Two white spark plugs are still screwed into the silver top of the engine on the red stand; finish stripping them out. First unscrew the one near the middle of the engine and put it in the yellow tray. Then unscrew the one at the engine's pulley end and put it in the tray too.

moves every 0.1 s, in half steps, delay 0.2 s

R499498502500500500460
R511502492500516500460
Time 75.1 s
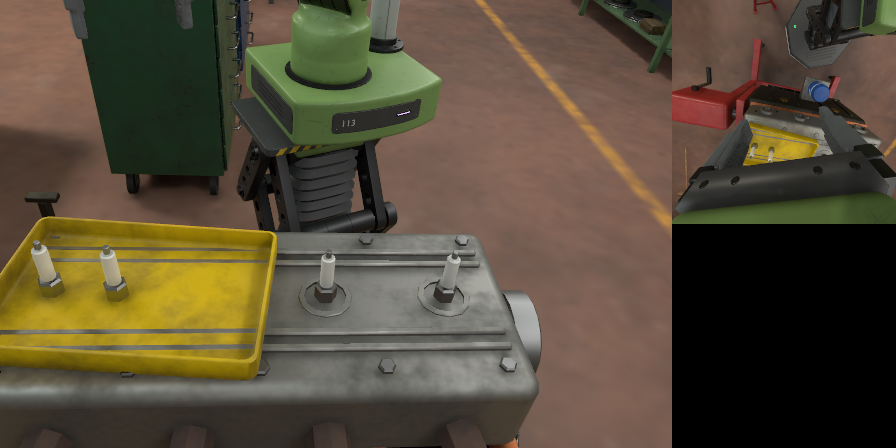C539 R451555394500600500589500545094e487485447

R527508478500542500460
R543514464500570500500
R556518452500588500460
R561518446500596500461
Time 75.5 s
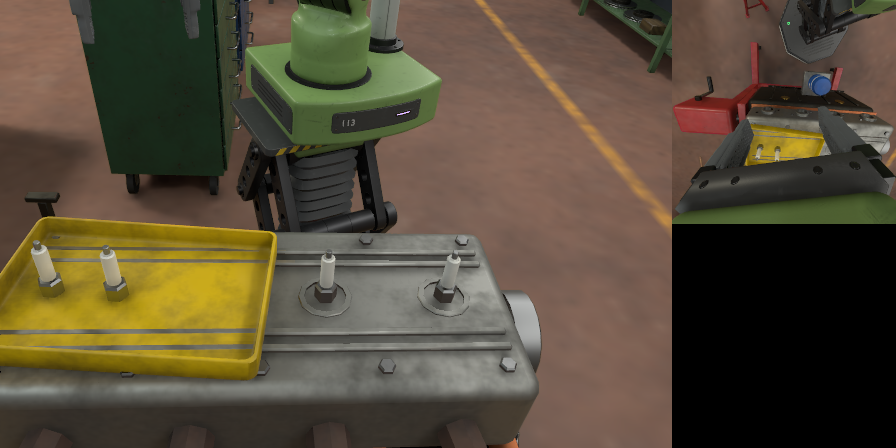C539 R455557391500600500597500526084e488485446

R564520445500600500500
R564520445500600500500
R564520445498600499500
R564520445497600501500
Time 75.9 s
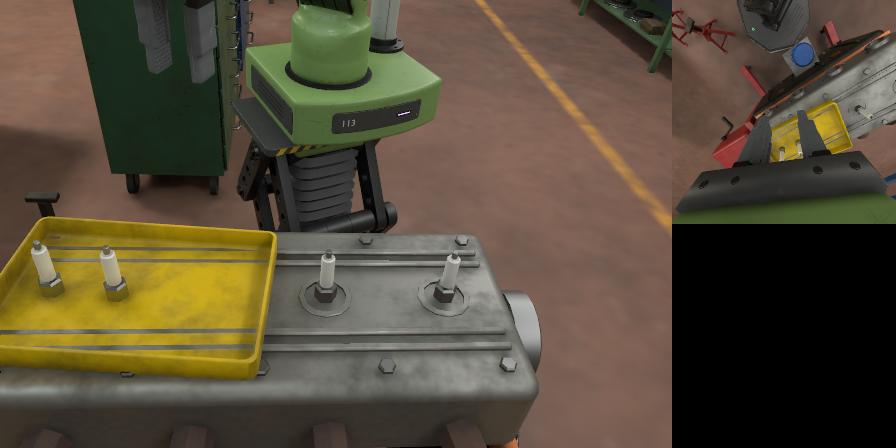C539 R466560381500600501594500466038e489488440

R563520447499600502500
R563520447500600500500
R561520446498600499500
R561520446498600499500
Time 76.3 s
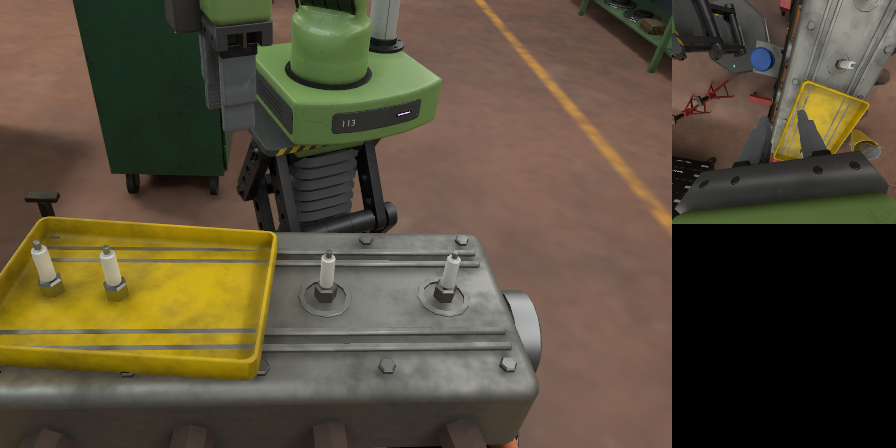C539 R481566367500600501539501408038e491493430

R561522446500600500500
R560526448500600500500
R559530449499600502500
R548532459499588502500
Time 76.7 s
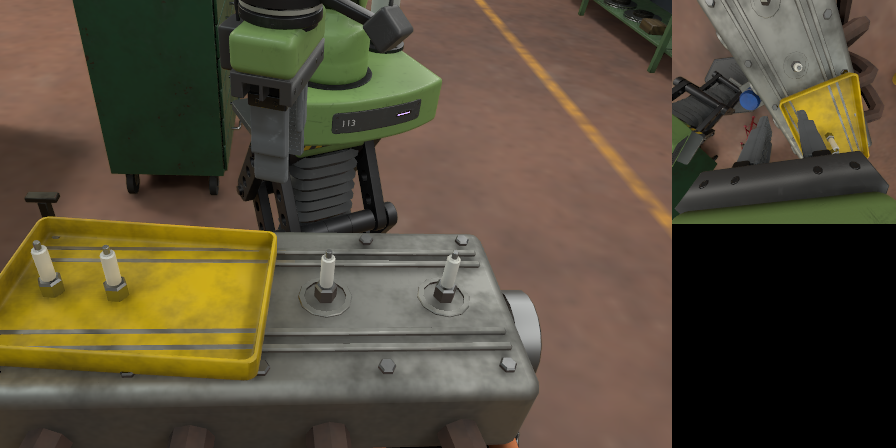C539 R494571355500600501467501405038e498503418

R534532472498570499500
R519524485498544499500
R507514495500520500500
R500506500
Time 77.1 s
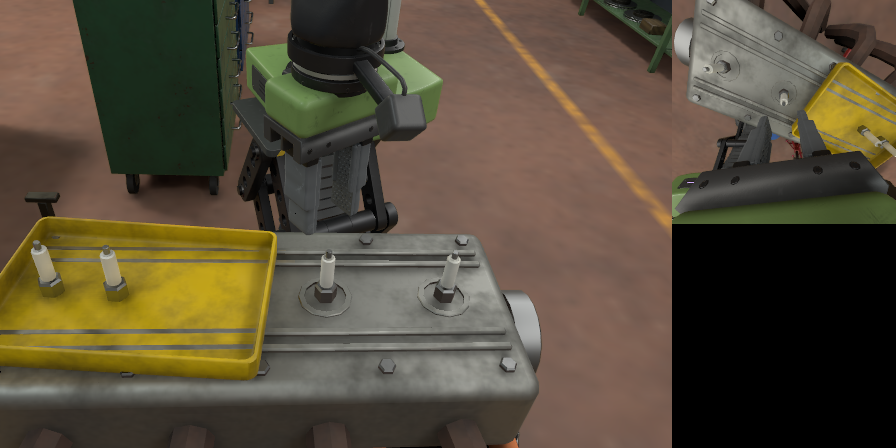C539 R504578347500600500420500440038e508516407

hold
hold
hold
hold
hold
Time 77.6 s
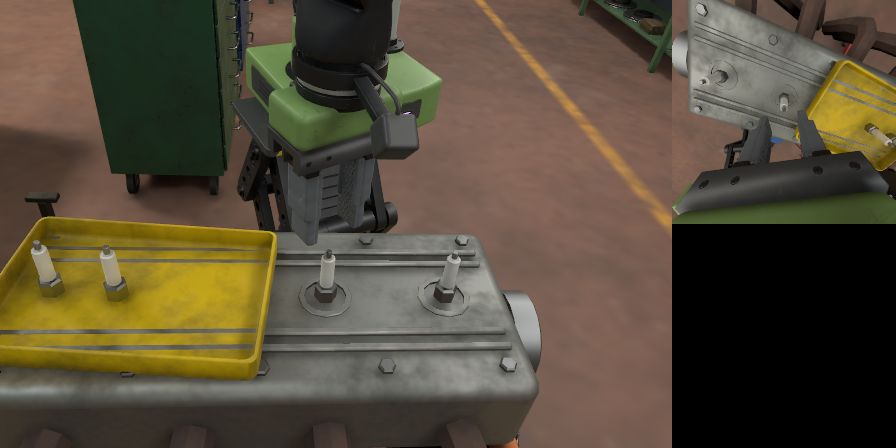C539 R504579347500600501418500443038e509519406

R499496506
hold
R498496504
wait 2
R500520500
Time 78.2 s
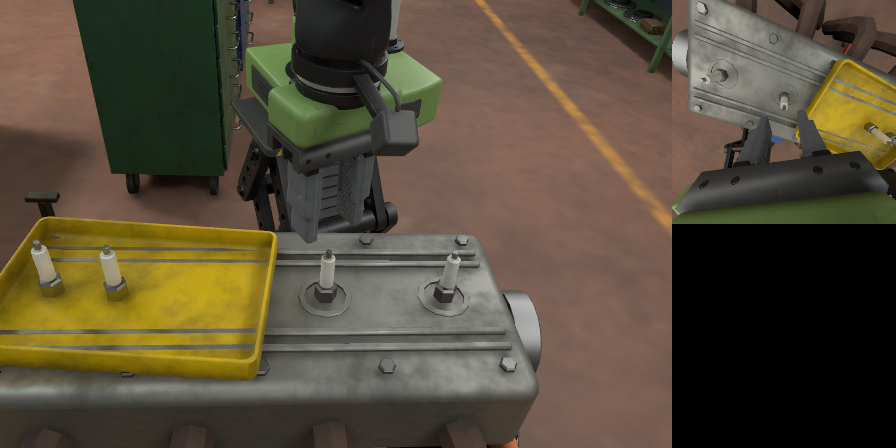C539 R504579347500600500418500443038e509518406

R502544496497498501500
R503562495
R503566495500498500500
R502560496500496500500
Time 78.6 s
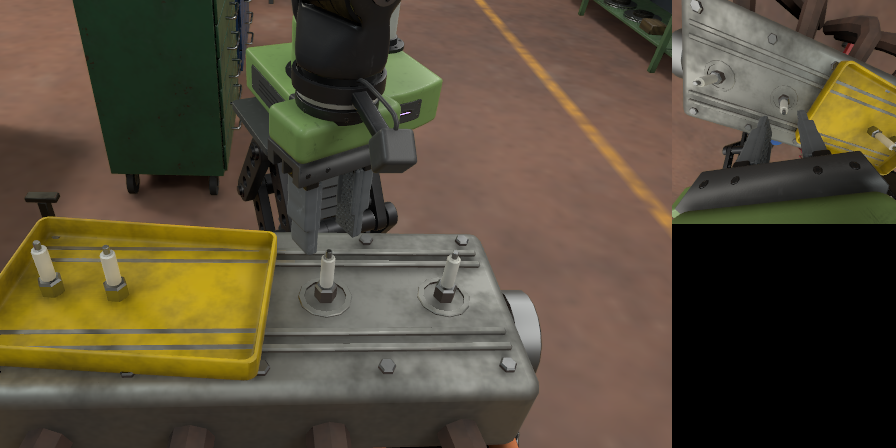C539 R504584346500600500418500443038e508520405

R500548500
R499528502
R499514502
hold
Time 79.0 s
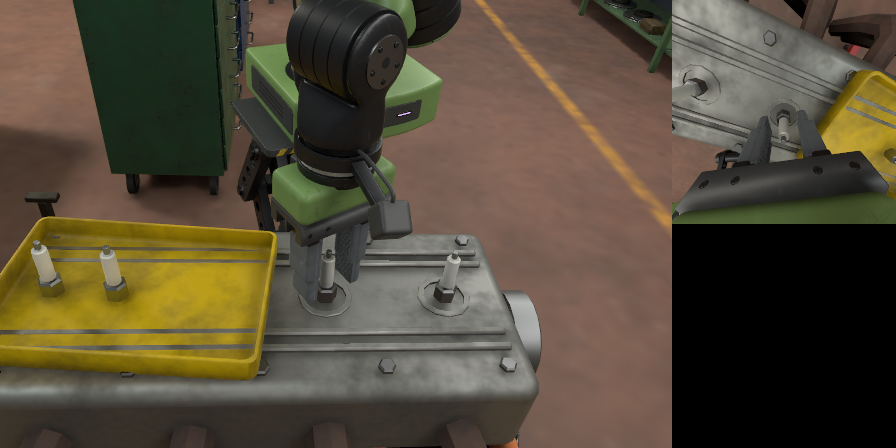C539 R505597345500600500419500441038e504525402

hold
hold
R500498504500500500462
hold
hold
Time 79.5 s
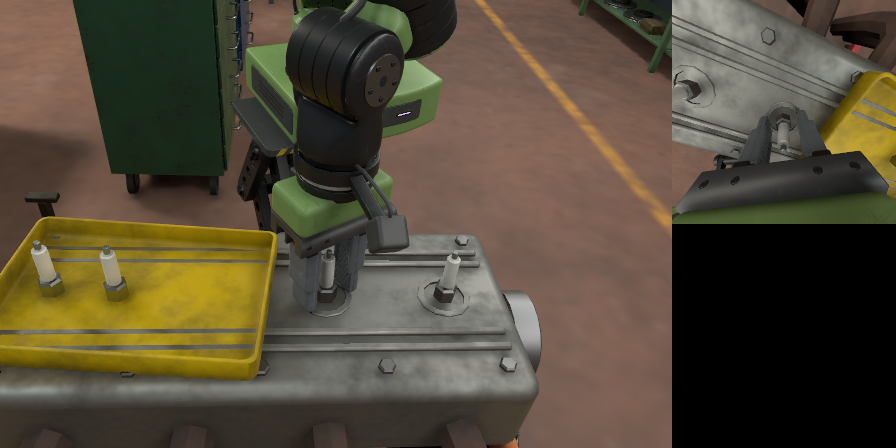C539 R505599345500600500419500441038e504526402

hold
hold
hold
R499498502500476500500
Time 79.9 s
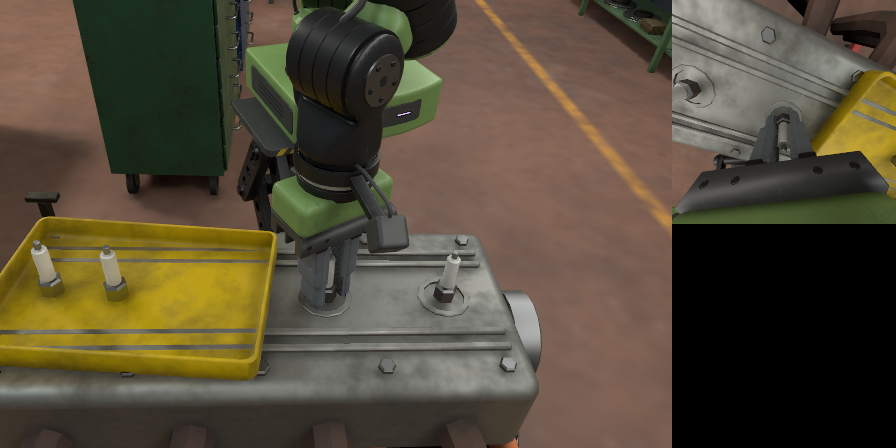C539 R505599345500600500419500441018e504526402

R499496502500434500500
R499496502500402500500
R499496502500392500500
R501496503500390500500
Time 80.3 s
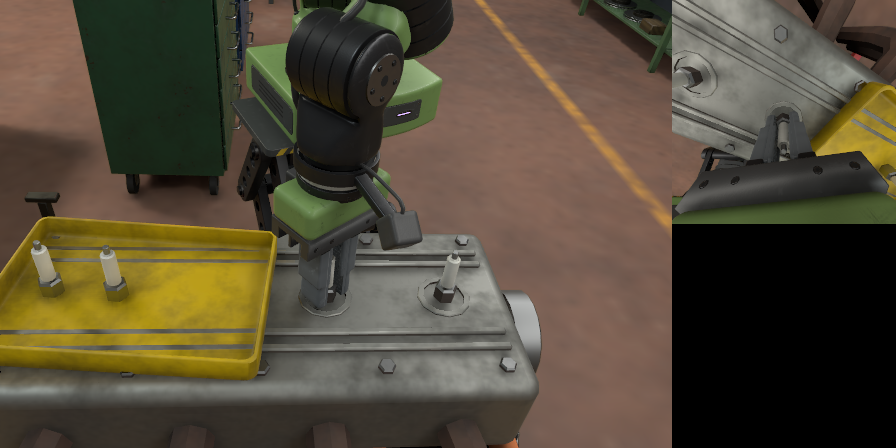C539 R505599345500600500433500425018e503525403

R500496504500390500500
R500496504500390500500
R500496504502392501500
R500496504502392501500
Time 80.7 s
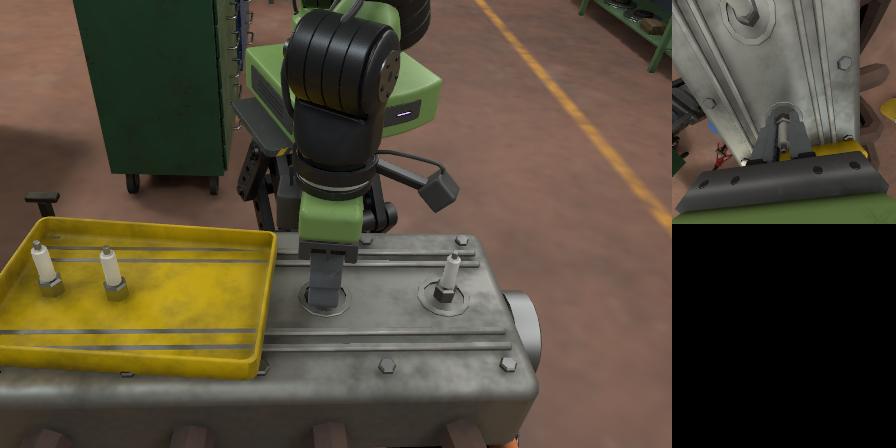C539 R504599345500600499507499400018e502520405

R501496507500390500500
R499496506500390500500
R499496506502392501500
R498496508501392503500
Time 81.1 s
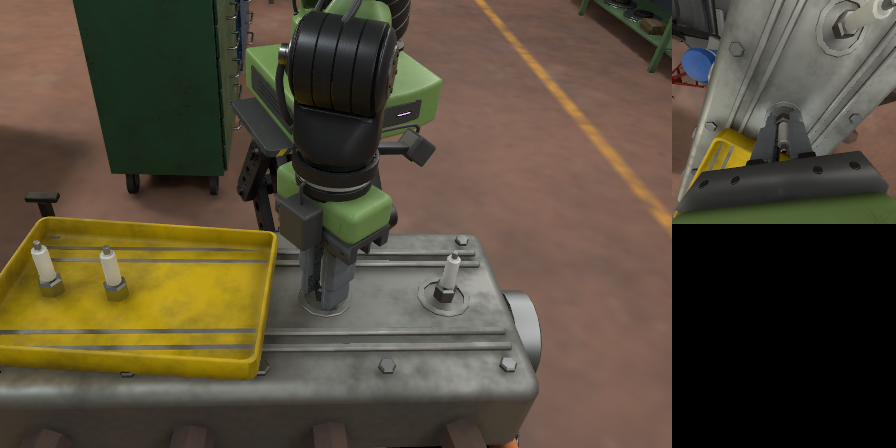C539 R505599344500600499576499435018e503518406

R498496508500390500500
R498496508500392500500
R498496508499392502500
R496496507499392502500
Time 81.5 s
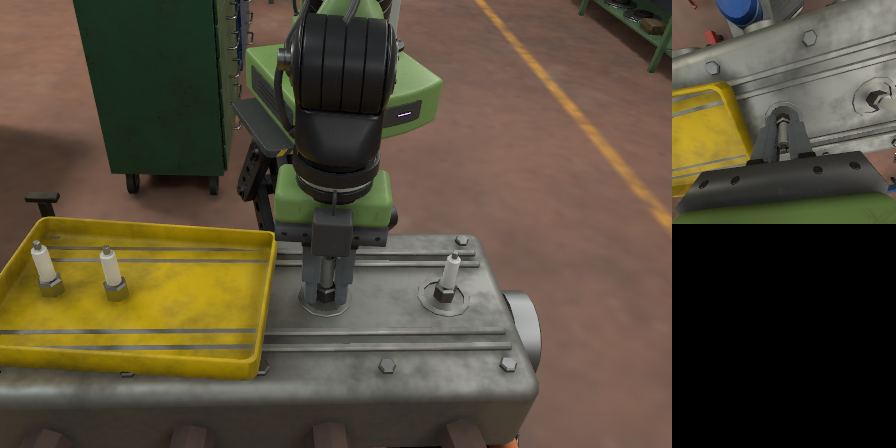C539 R505599344501600500600499509018e504517407

R496496507499390502500
R496496507499392502500
R495496506499392502500
R495496506499390502500
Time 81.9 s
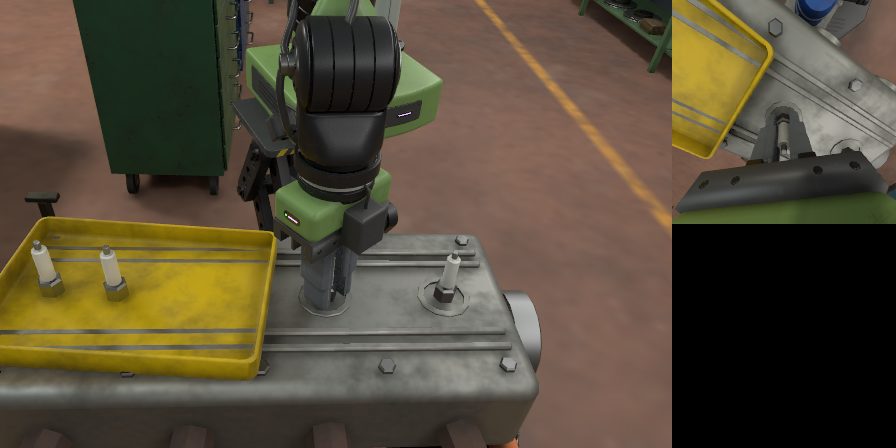C539 R505599344501600500563500578018e505518406

R495496506499390502500
R495496506499392502500
R496496504499392502500
R494496504500392500500
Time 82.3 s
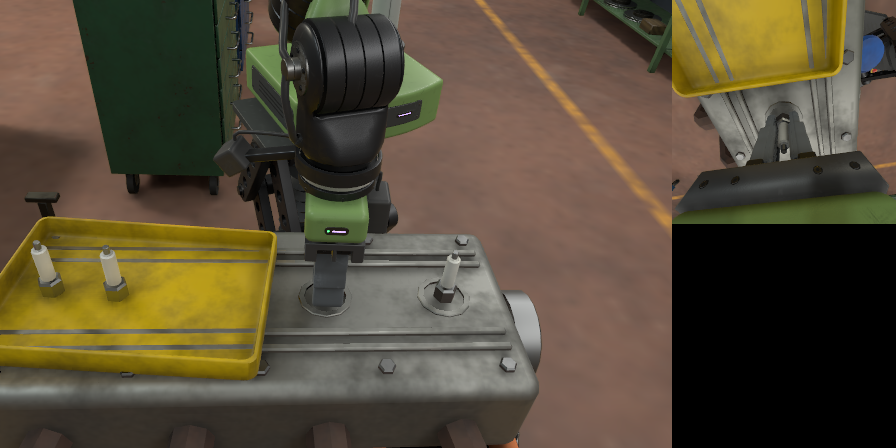C539 R505599345500600500488500599018e506520405

R494496504500392500500
R495496502498392499500
R496496503498390499500e493518492
R496496503498414499500
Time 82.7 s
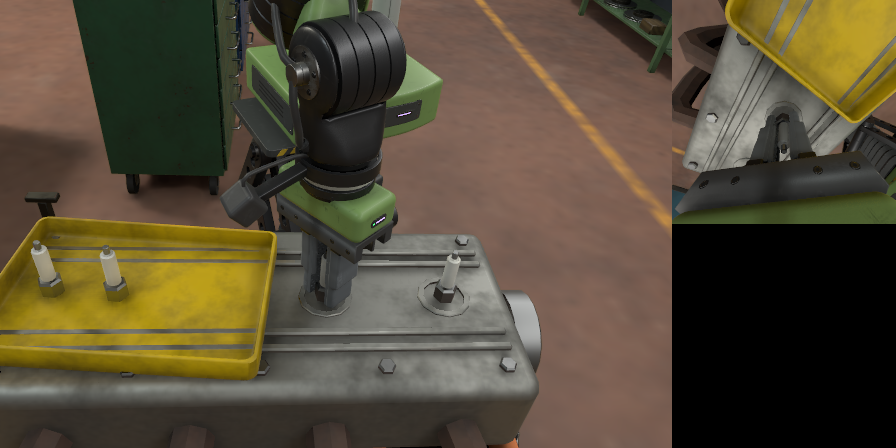C539 R505598345500600500421500561018e506523403

R496496503500456500500
hold
hold
R496496503500502500512
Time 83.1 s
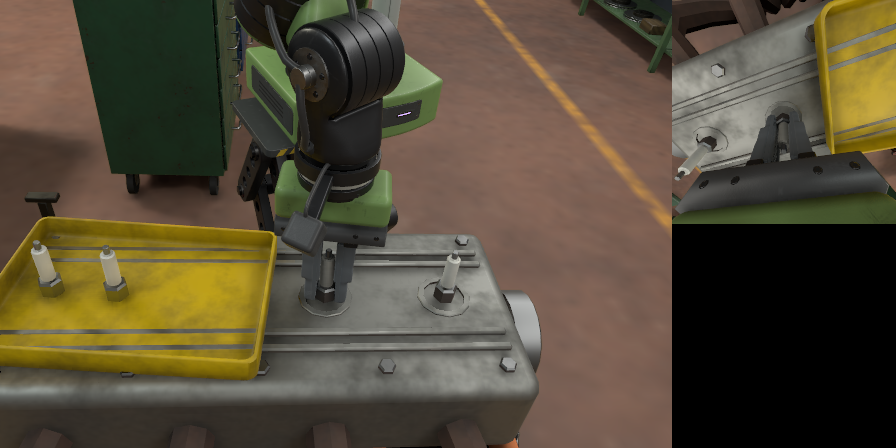C539 R505598345500600500400500506018e505526402

hold
hold
hold
hold
hold
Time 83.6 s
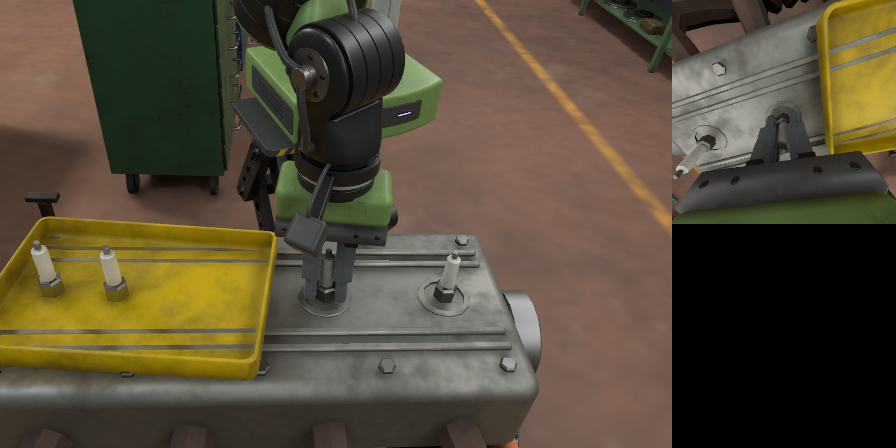C539 R505598345500600500400500506018e505526402

R502500501498508499500
R502500501498548499500
R501498503500590500500
R498496504500612500500
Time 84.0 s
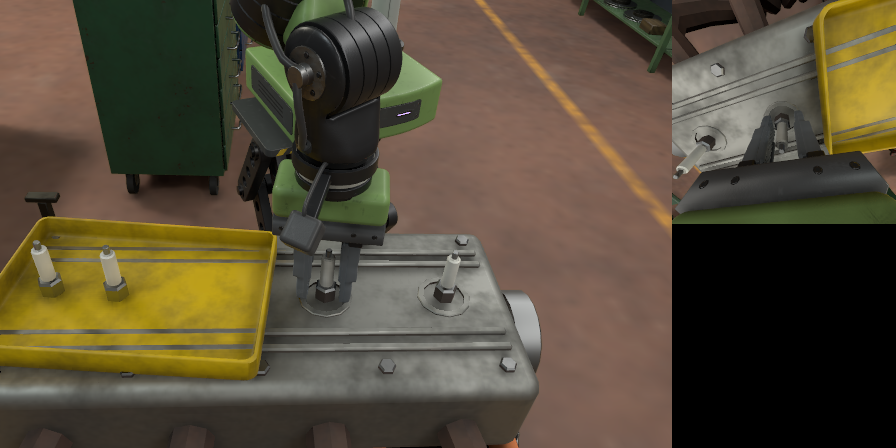C539 R504598345500600500400500508030e505526402

R499496502500614500500
R499496502500614500500
R498498504500614500500
R499498502499614502500
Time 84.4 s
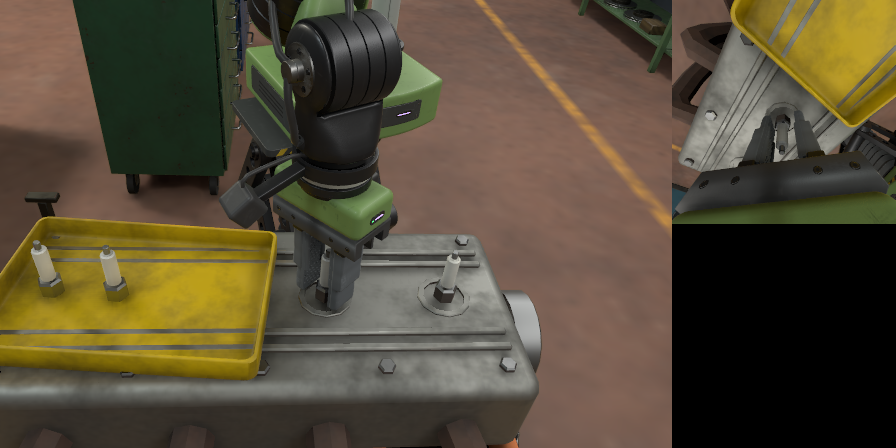C539 R505598345500600500431500573030e506522404

R501498503499614502500
R501496503500616500500
R499496502500616500500
R499498502500614500500
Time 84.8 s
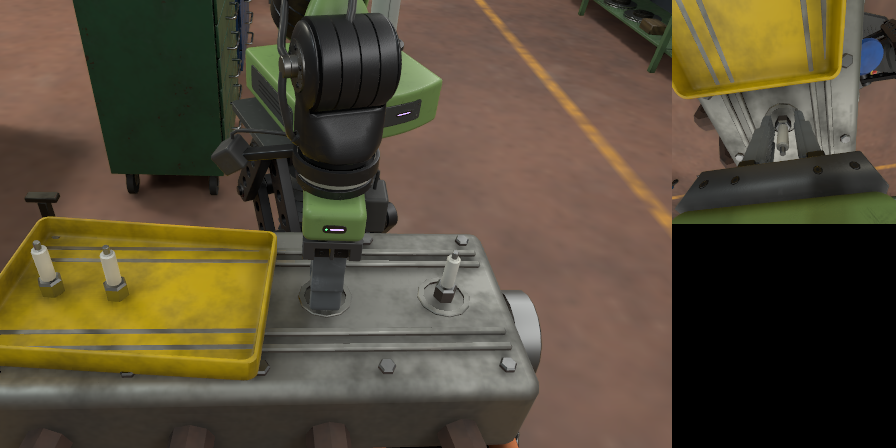C539 R505598345500600500508500600030e506519406

R499498502500612500500
R499498502500614500500
R499496502500614500500
R498498504500616500500
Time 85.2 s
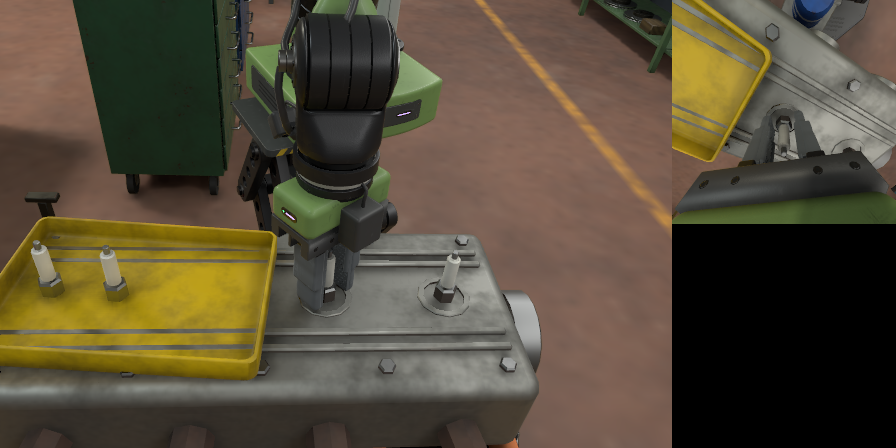C539 R505598345500600500579500561030e505518406

R499498502500614500500
R499498502499614502500
R499498502499614502500
R501498503500614500500
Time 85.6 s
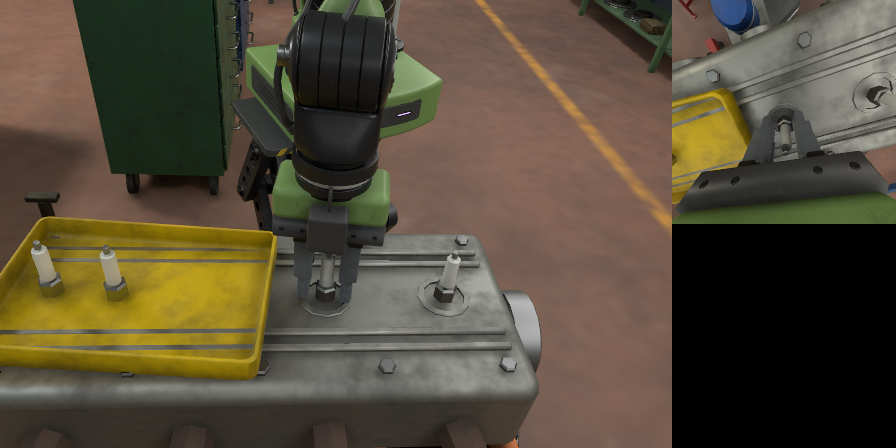C539 R505598345500600500598500482030e503518406

R499498502498608499500
R499498502500568500500
R498496504500526500500
hold
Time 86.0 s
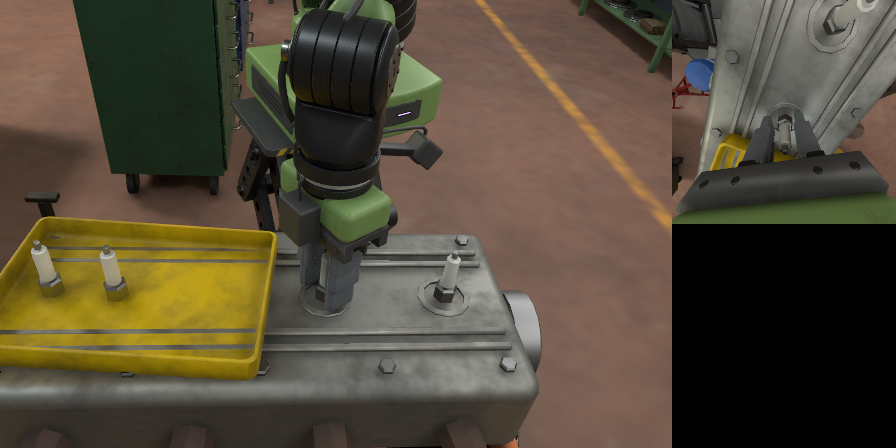C539 R505598345500600500554500416030e502519406

R499496502
R499498502500498500470
hold
hold
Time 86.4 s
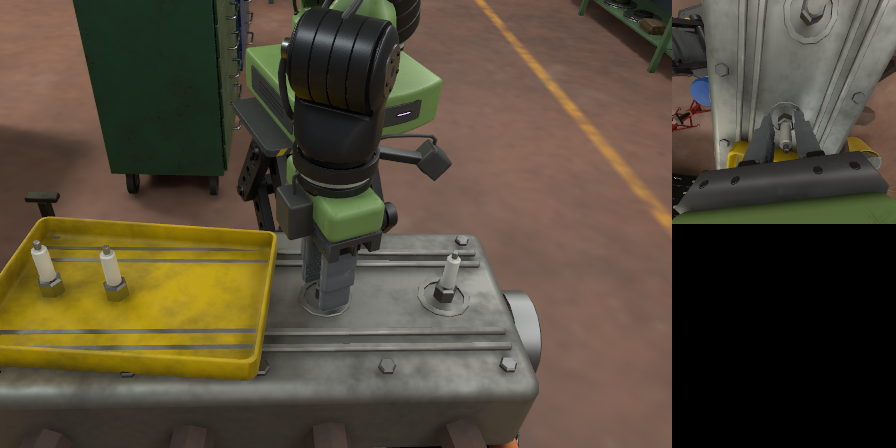C539 R505598345500600500544500410030e502519406

hold
hold
hold
R497498505500492500500
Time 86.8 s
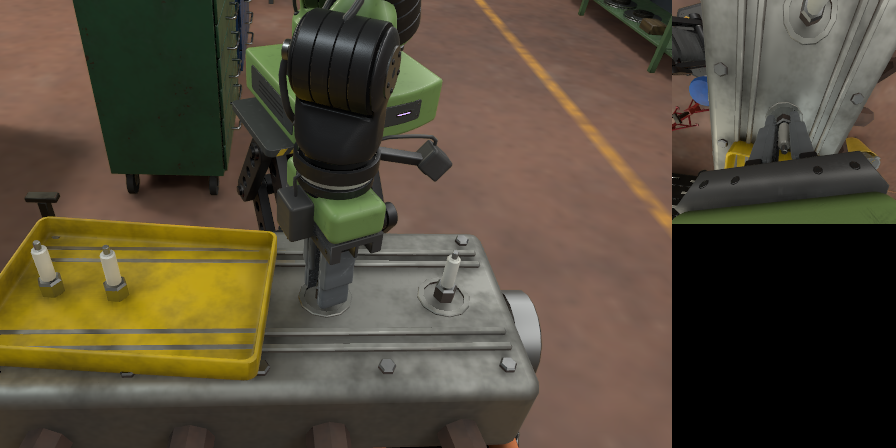C539 R505598345500600500544500410020e503519405

R497498505500454500500
R497498505500412500500
R497498505500390500500
R497498505500384500500
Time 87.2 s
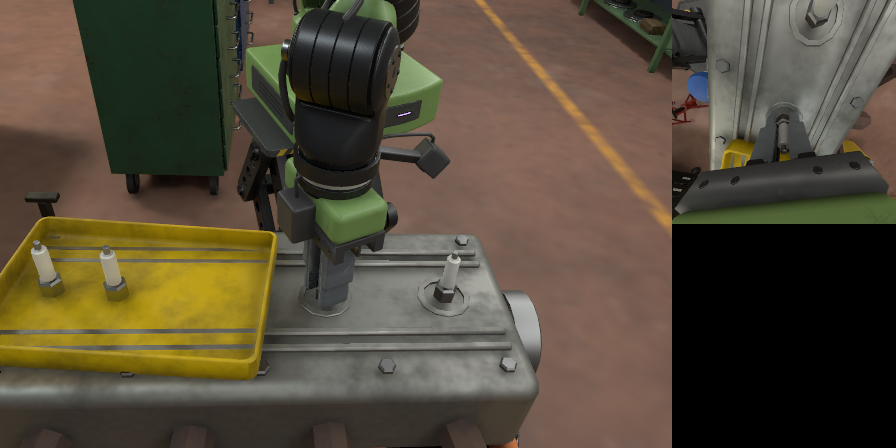C539 R505598345500600500555500417018e502519406

R497498505500382500500
R497498505500384500500
R497498505500384500500
R497498505500384500500
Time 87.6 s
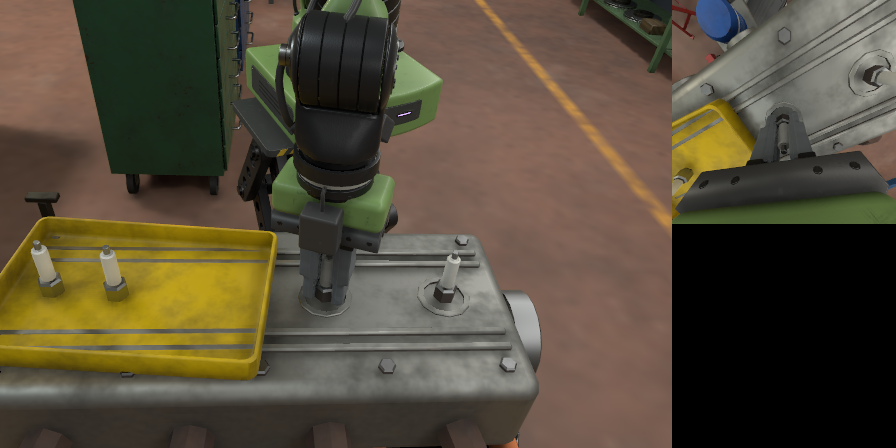C539 R505598345500600500596500473018e504517406

R497498505500382500500
R497498505500382500500
R497498505500384500500
R497498505500384500500
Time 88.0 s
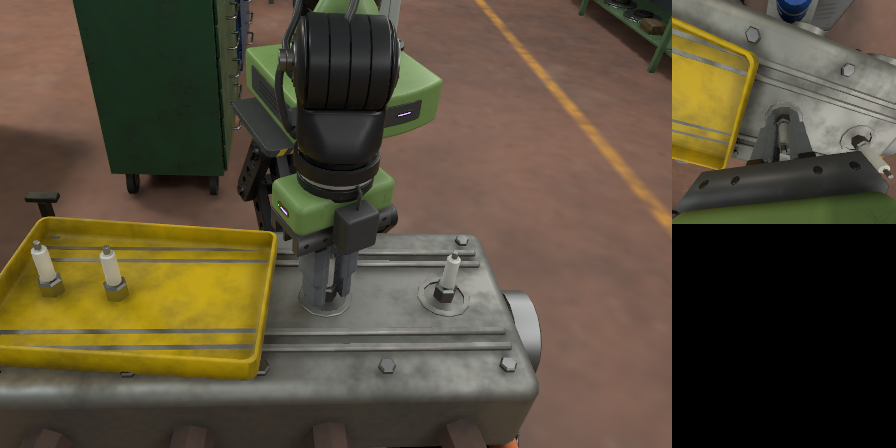C539 R505598345500600500579500562018e505518406

R497498505500382500500
R497498505500382500500
R497498505500384500500
R497498505500384500500
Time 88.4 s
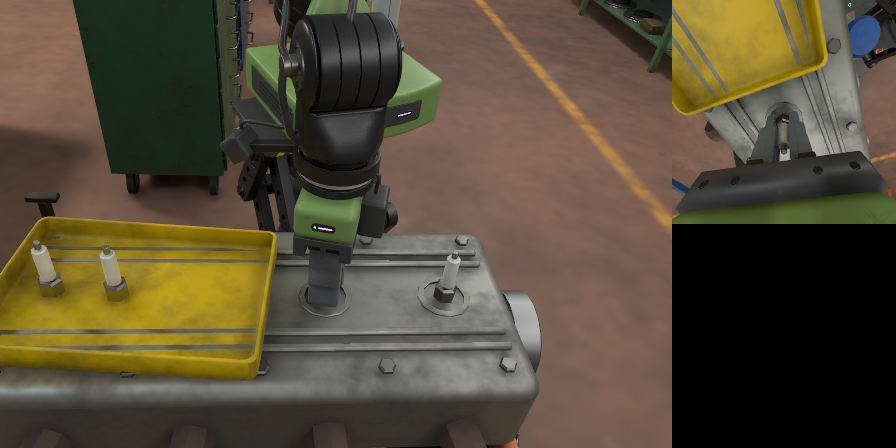C539 R505598345500600500507500600018e506519406

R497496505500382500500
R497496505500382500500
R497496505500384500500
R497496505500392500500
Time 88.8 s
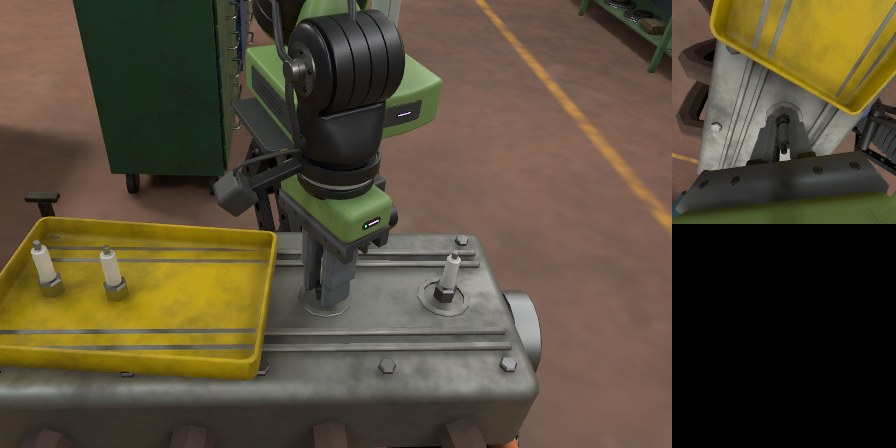C539 R505598345500600500430500572018e506522404

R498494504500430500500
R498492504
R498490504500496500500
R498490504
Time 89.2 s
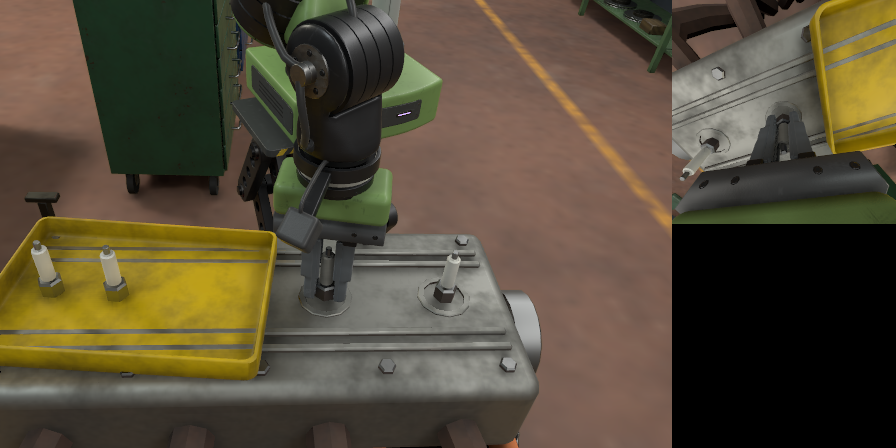C539 R505598345500600500400500508018e504527402

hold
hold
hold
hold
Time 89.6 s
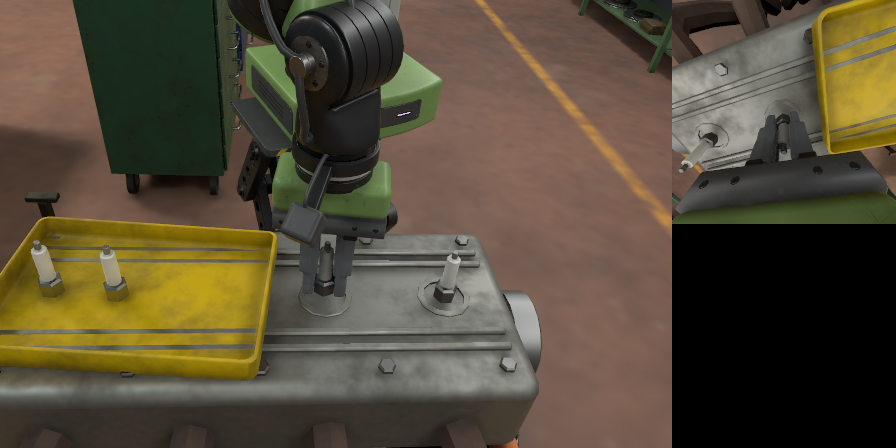C539 R504596345500600500400500506019e503526402

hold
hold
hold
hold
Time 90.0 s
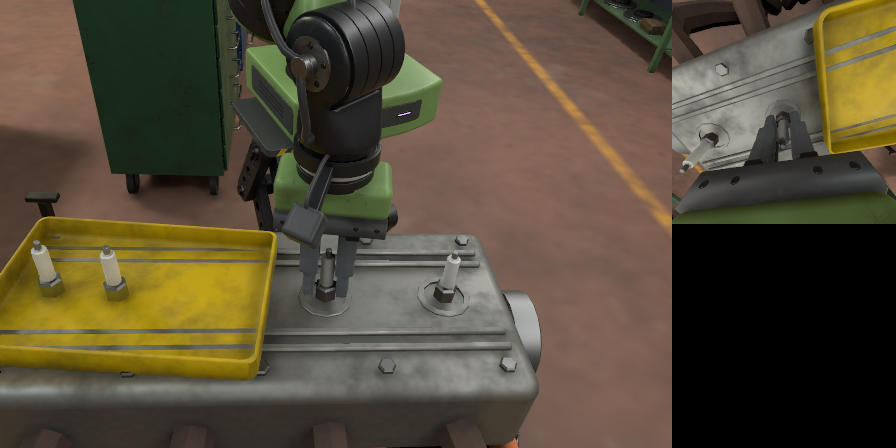C539 R505596345500600500400500507021e503526402

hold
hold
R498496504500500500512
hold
